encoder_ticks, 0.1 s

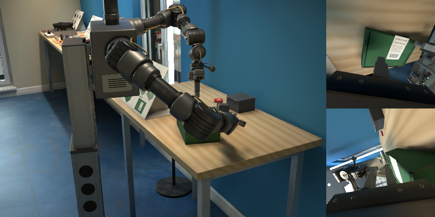R joints 51 45 -83 98 -9 27 -33, 494 -72 131, 10 99 -13, -13 -12 -98, 24. L joints 103 26 -115 116 -48 8 -2, 444 93 164, -9 -34 -94, -1 -94 34, 0. Torso joints 848. Base. Camera -18 -1619 739, 16 93 -34, 98 -18 -3
2623,2558,1105,3166,1944,2360,1674,24,3215,2349,743,3368,1497,2140,2022,0,848,0,0,2048

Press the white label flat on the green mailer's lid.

2667,2475,1058,2972,1936,2576,1516,24,3216,2349,743,3368,1497,2140,2022,0,848,0,0,2048
